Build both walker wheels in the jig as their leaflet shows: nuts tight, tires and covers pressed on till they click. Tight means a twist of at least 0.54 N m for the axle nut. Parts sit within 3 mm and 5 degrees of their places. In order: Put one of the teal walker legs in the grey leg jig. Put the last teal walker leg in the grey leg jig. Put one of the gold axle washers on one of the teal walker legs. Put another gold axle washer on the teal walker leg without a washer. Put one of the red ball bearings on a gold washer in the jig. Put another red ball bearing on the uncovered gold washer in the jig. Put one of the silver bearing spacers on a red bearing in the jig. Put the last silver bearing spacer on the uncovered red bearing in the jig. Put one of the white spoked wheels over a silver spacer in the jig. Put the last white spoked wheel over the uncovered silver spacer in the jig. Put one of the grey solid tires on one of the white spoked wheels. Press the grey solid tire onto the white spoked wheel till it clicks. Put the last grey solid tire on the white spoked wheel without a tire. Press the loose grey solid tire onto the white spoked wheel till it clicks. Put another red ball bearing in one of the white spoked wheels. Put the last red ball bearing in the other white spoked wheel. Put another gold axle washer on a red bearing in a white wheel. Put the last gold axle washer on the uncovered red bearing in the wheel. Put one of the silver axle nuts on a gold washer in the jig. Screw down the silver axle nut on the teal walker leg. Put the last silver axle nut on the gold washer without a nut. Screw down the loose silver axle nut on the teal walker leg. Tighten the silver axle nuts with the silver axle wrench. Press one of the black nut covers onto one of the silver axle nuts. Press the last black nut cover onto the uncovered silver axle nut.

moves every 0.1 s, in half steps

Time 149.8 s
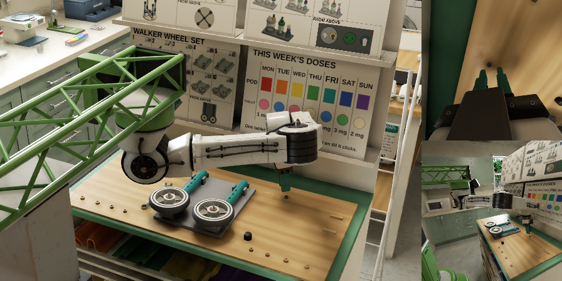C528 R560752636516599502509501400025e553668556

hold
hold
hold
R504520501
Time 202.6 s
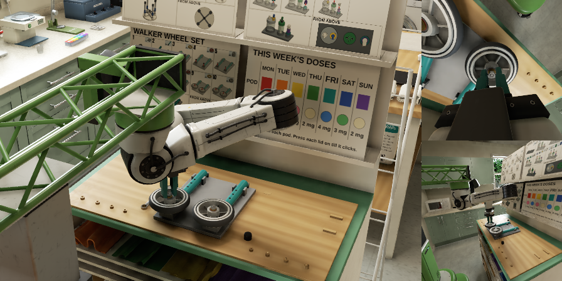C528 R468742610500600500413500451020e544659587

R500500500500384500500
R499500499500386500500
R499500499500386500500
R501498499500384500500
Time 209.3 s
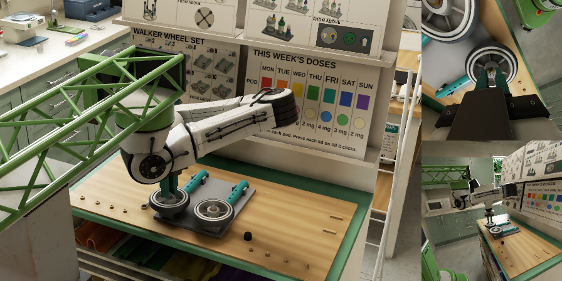C528 R468742610500600500432500426020e544658587

R500500500500384500500
R500500500499384499500
R500500500500384500500
R500498500500384500500
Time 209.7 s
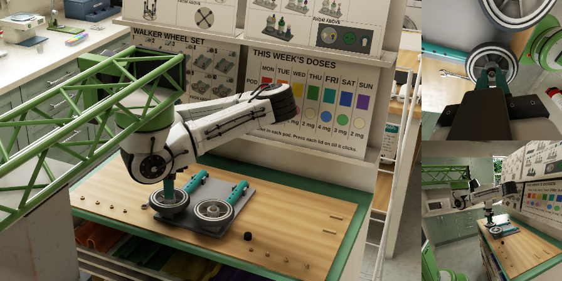C528 R468742610500600500500500400020e543656588

R500498500500386500500
R500500500500386500500
R500500500500384500500
R500500500499384499500
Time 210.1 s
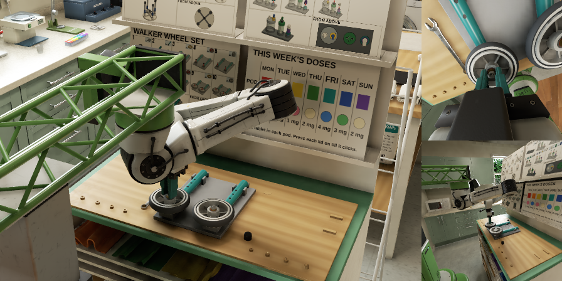C528 R468742610500600501574501433020e542653588

R499500499499384499500
R499498499500384500500
R500498500500384500500
R500500500500388500500
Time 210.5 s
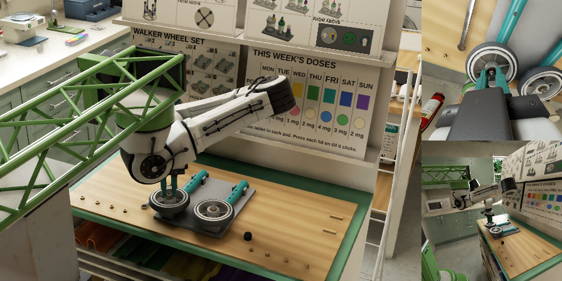C528 R468742610500600500598500522020e541650589

R500500500500402500500
R501498499500424500480
R500498500500456500500
R500500500
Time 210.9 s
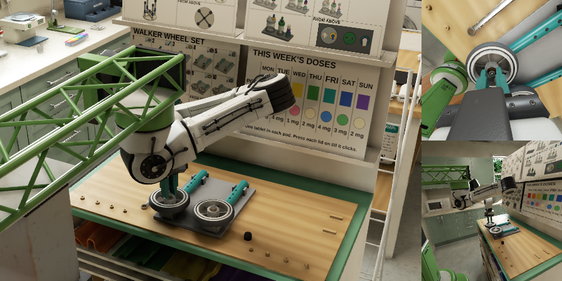C528 R468742610500600500577500563020e541649589

hold
hold
hold
hold
hold
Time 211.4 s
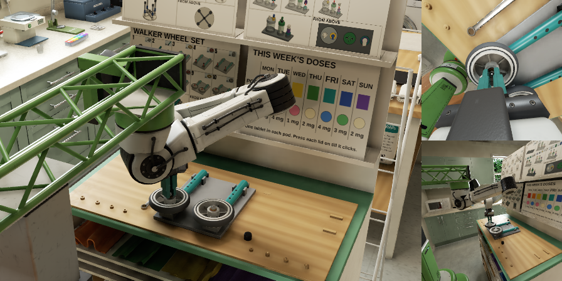C528 R468742610500600500578500563012e541649589

R500500500500526500500
R500500500500556500500
R500500500500586500500
R500500500500606500500
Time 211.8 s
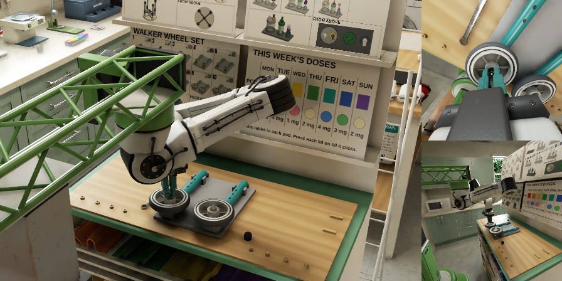C528 R468742610500600500595500531012e541650589

R500500500500616500500
R500500500500618500500
R500500500500618500500
R500500500500620500500
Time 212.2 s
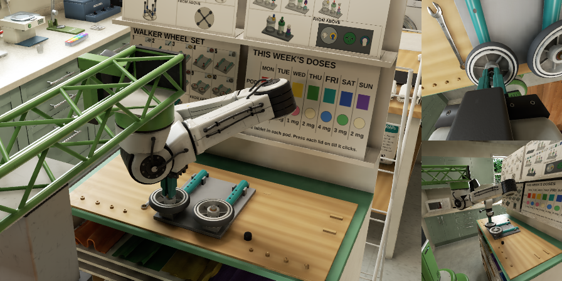C528 R468742610500600500586500449012e542652589

R500500500500620500500
R500500500500618500500
R500500500501618501500
R500500500501620501500
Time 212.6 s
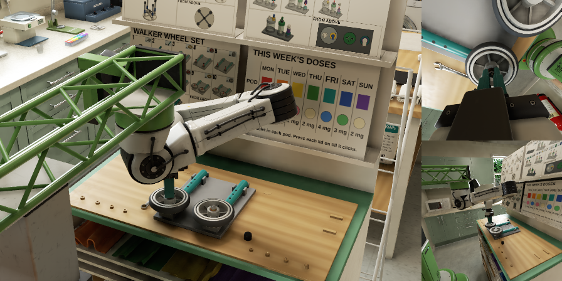C528 R468742610500600500505500400012e543655588

R500500500500620500500
R500500500500618500500
R500500500500618500500
R500500500500618500500
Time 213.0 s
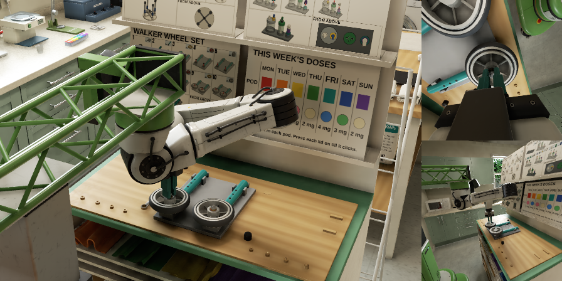C528 R468742610500600500427500432012e544658587

R500500500500618500500
R500500500501618499500
R500500500501620499500
R500500500500620500500
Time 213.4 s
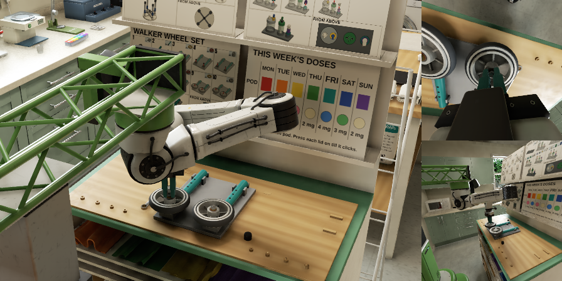C528 R468742610500600500401500512012e544661587

R500500500500618500500
R500500500500618500500
R500500500500618500500
R500500500501616499500
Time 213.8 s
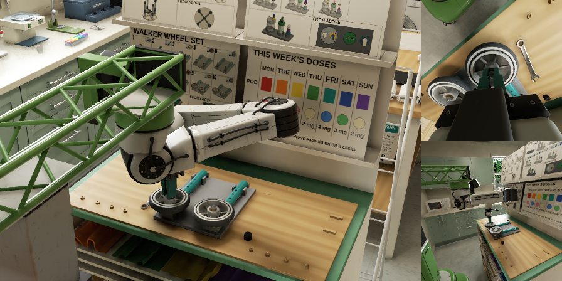C528 R468742610500600500436500577012e545665586

R500500500501596499500
R500500500500568500514
R500500500500538500508
hold
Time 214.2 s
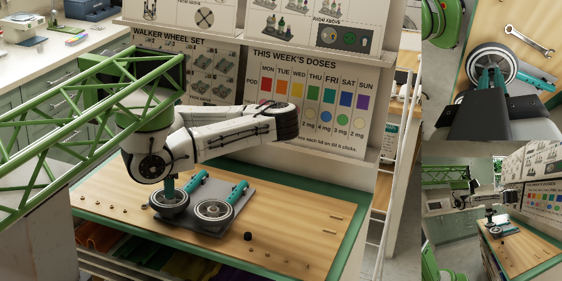C528 R468743610500600500484500599018e545668586

hold
hold
hold
hold
hold
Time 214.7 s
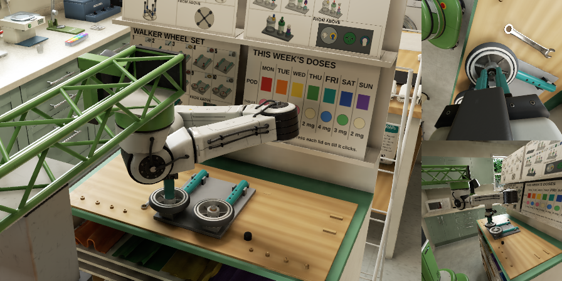C528 R468743610500600500484500599020e545668586

R499498499500464500500
R499498499500426500500
R500500500500402500500
R501500499500392500500
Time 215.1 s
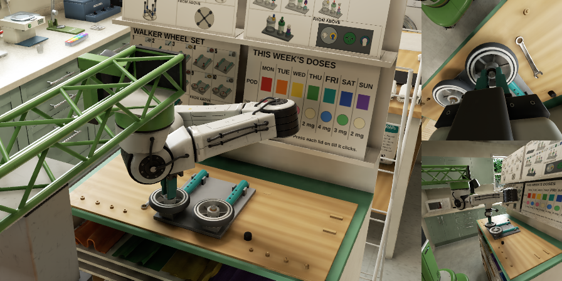C528 R468743610500600500435500576020e545666586

R500500500500386500500
R500498500500384500500
R500498500500384500500
R499500499500384500500
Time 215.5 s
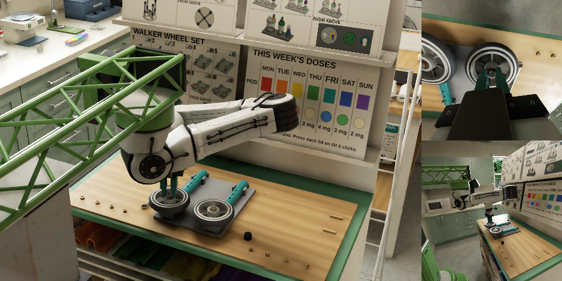C528 R468742610500600500400500502020e545662586

R500500500500384500500
R500500500500384500500
R500498500500386500500
R500498500499386499500
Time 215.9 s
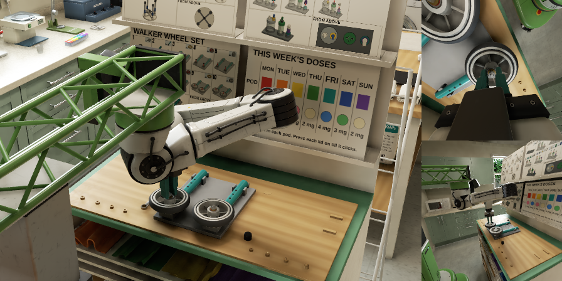C528 R468742610500600500432500427020e544658587

R500500500500384500500
R500500500500384500500
R501498499500384500500
R500498500500384500500
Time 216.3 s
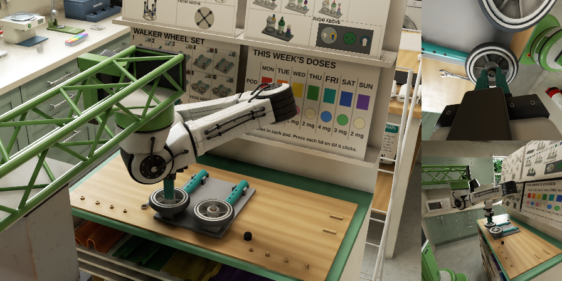C528 R468742610500600500510500401020e543655588

R500500500500384500500
R499500499500386500500
R499500499500386500500
R500500500500384500500
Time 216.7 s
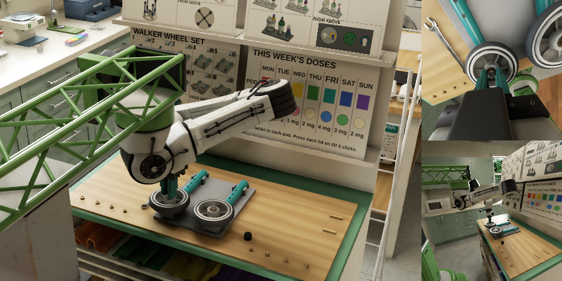C528 R468743609500600500581501441020e542653588

R500500500500384500500
R500498500499384499500
R500498500500384500500
R500500500500388500500
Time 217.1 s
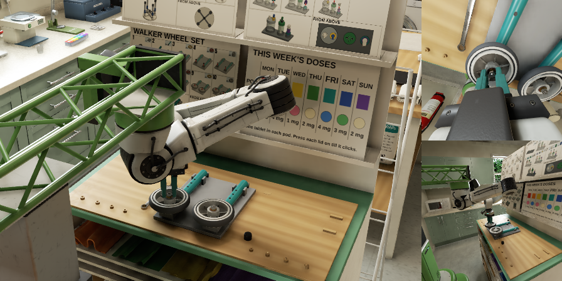C528 R468742610500600500599500512020e541650589

R501500499500402500500
R500500500501422499480
R500498500500456500500
hold
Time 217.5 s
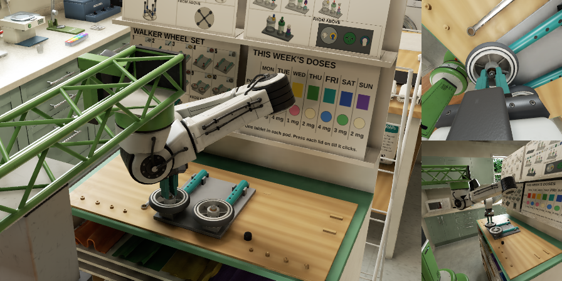C528 R468742610500600500577500563020e541649589

R500500500500498500500
hold
hold
hold
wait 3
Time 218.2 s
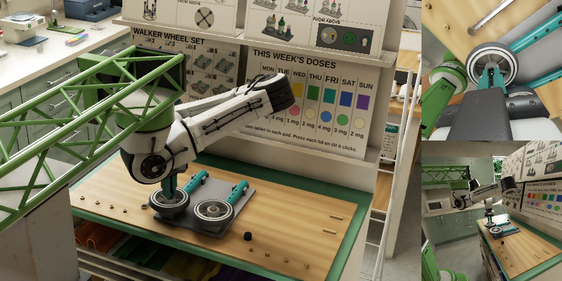C528 R468742610500600500577500563012e540649589

R500500500500528500500
R500500500500558500500
R500500500500586500500
R500500500500606500500
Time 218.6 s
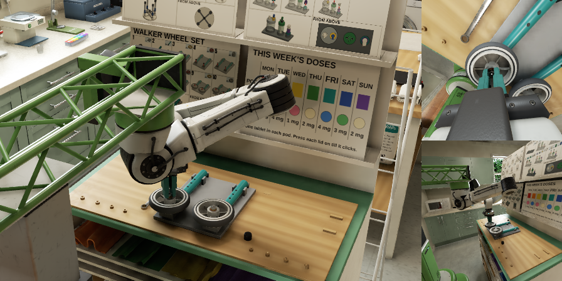C528 R468742610500600500595500531012e541650589

R500500500500616500500
R500500500500618500500
R500500500500618500500
R500500500500618500500
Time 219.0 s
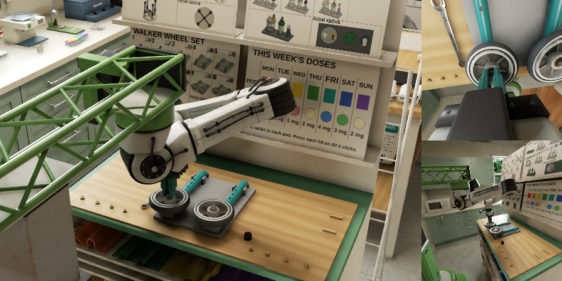C528 R468743610500600500586500448012e542652589

R500500500500618500500
R500500500500620500500
R500500500500620500500
R500500500500618500500
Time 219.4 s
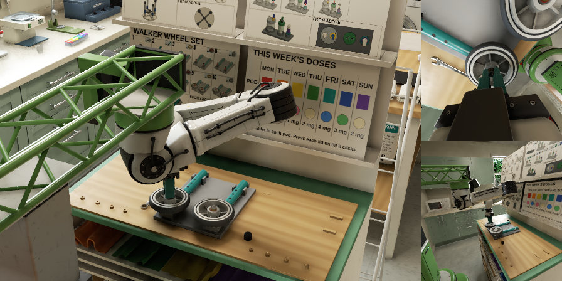C528 R468743610500600500516500401012e543655588

R500500500501618499500
R500500500501618499500
R500500500501618501500
R500500500501620501500
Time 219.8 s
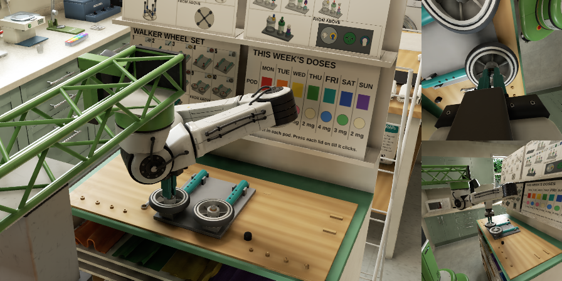C528 R468743610500600500435500424012e544658587

R500500500500620500500
R499500499500618500500
R499500499500618500500
R499500499500618500500
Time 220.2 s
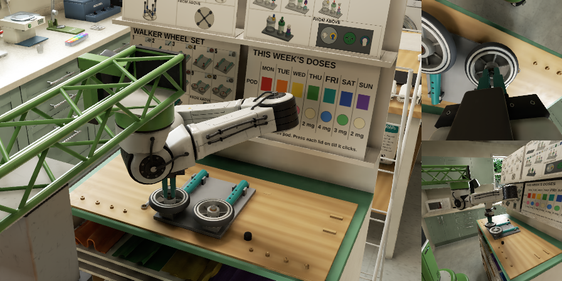C528 R468743610500600500400500501012e544662587

R500500500500620500500
R499500499500620500500
R499500499500618500500
R500500500500614500500
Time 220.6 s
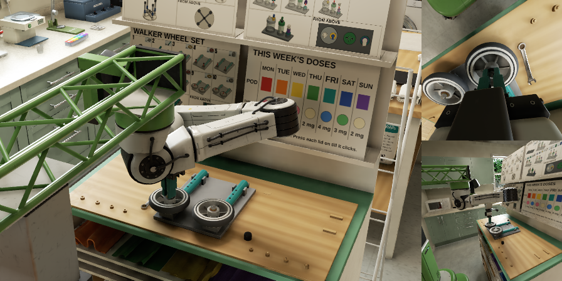C528 R468743610500600500428500570012e545665586

R500500500500594500500
R500500500500570500515
R500500500500538500508
hold
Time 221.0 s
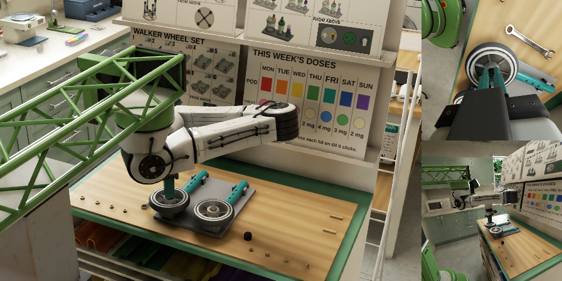C528 R468743610500600500483500599012e546668585

hold
hold
hold
hold
hold
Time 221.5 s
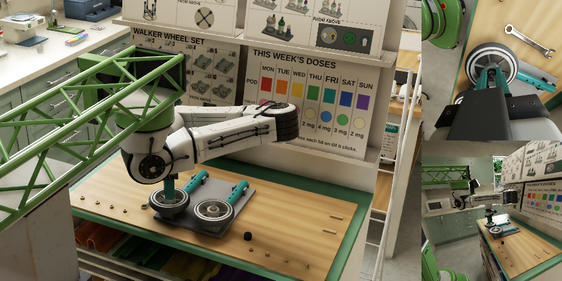C528 R468743610500600500484500599020e546668586

R499498499500464500500
R499498499500428500500
R500500500500402500500
R501500499500392500500
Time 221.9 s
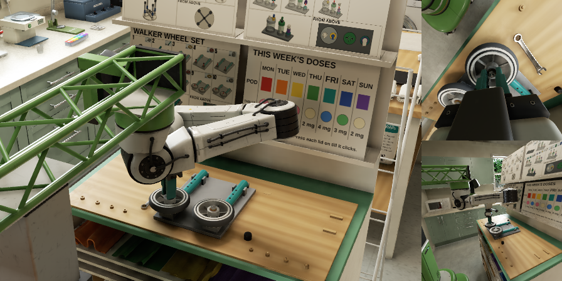C528 R468743610500600500452500588020e545666586

R500500500500386500500
R500498500500384500500
R500498500500384500500
R499500499500384500500
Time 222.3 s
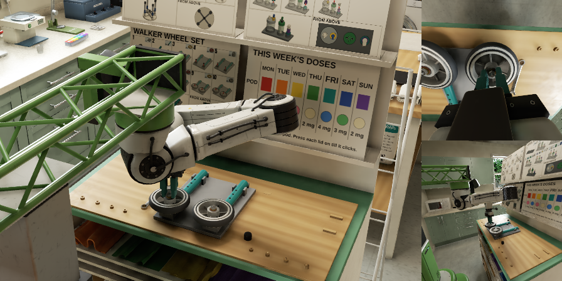C528 R468743610500600500401500513020e544662587

R500500500500384500500
R500498500500384500500
R500498500500386500500
R500500500500386500500
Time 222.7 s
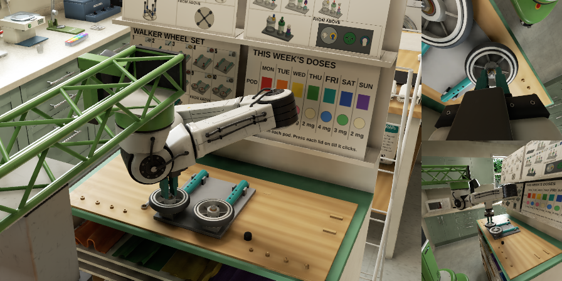C528 R468743610500600500425500434020e544659588

R500500500500384500500
R500500500500384500500
R500500500500384500500
R500500500500384500500
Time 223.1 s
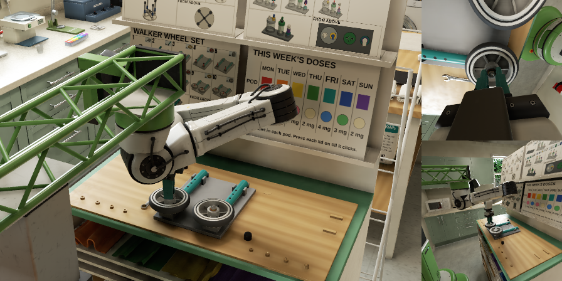C528 R468743610500600500500500400020e543656588

R500498500500384500500
R500498497500386500500
R499500499500386500500
R500500500499384499500
